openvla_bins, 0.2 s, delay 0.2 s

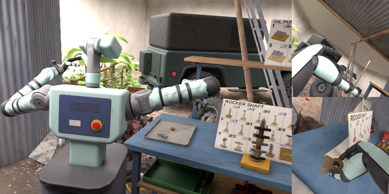R 335 81 1483, 2 79 61, 98 10 -17, 15, tips 13 20 104, 13 57 105, 5 38 53. L -420 -224 1539, 99 -11 4, 10 60 -79, 81, tips 13 10 103, 18 -89 104, 3 -89 105. Base. Camera 633, 5 -96 -26

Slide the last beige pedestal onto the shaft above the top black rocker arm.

150 125 98 127 144 132 1 128 128 128 128 128 128 128 128 128 128 128 128 128 128 128 255 128 128 128 128 128 128 128 128 128 128 128 128
